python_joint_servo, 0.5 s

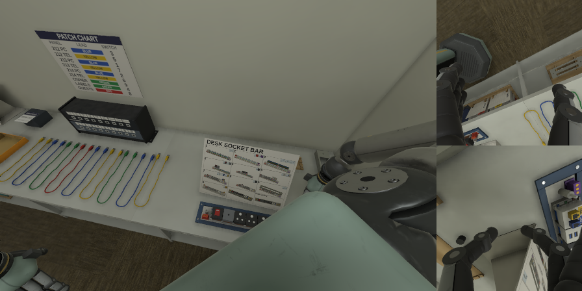R joints 38 102 -97 110 -28 -3 -26, 198 -542 107, 4 9 -100, -49 87 6, 34, tips 0 -26 145, 23 103 129, 0 25 147, -23 103 129. L joints 100 71 -124 117 -66 -7 -32, 401 382 211, -1 -1 -100, 96 26 -1, 126, tips 0 76 145, 23 -74 147, 0 -74 147, -23 -74 147. Torso joints 916. Base. Head -30 50. Camera 119 -39 838, 56 -32 -77, -50 -87 0
right.servo_j([0.656, 1.777, -1.701, 1.921, -0.490, -0.055, -0.460])
right.gripper.move(0.034)
right.move_thumb(0.000, -0.026, 0.145)
right.move_index(0.023, 0.103, 0.129)
right.move_middle(0.000, 0.025, 0.147)
right.move_ring(-0.023, 0.103, 0.129)
left.servo_j([1.740, 1.240, -2.158, 2.033, -1.158, -0.125, -0.554])
left.gripper.move(0.126)
left.move_thumb(0.000, 0.076, 0.145)
left.move_index(0.023, -0.074, 0.147)
left.move_middle(0.000, -0.074, 0.147)
left.move_ring(-0.023, -0.074, 0.147)
torso.move(0.916)
base.move(0.000, 0.000, 0.000)
head.move(-0.524, 0.871)

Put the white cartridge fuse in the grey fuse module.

right.servo_j([0.675, 1.650, -1.626, 1.446, -0.613, 0.210, -0.146])
right.gripper.move(0.033)
right.move_middle(0.000, 0.024, 0.147)
left.servo_j([1.739, 1.239, -2.159, 2.034, -1.157, -0.126, -0.554])
